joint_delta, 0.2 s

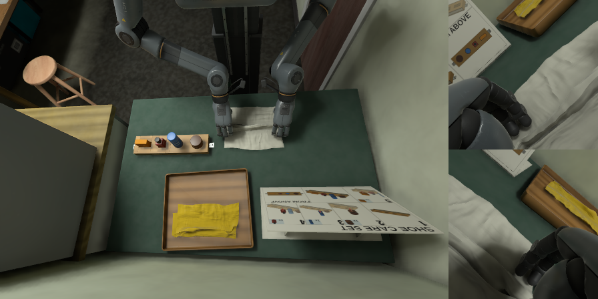R joints 0 31 -78 102 -33 -63 87, 299 -13 19, 1 0 -100, 99 11 1, 43, tips 17 17 124, 26 76 125, 6 76 125, -15 76 121. L joints -38 30 -36 110 -33 -34 56, 287 190 17, 1 0 -100, -100 3 -1, 42, tips 17 -17 124, 26 -76 125, 6 -76 125, -15 -76 121. Torso joints 833. Base. Camera 665 101 827, -30 -14 -94, -10 99 -12

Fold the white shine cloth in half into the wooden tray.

R500499500496499503502498t500502500i500498500m500500500r500499500 L502498501494498503501497t500498500i500503500m500502500r500501500 B500500500
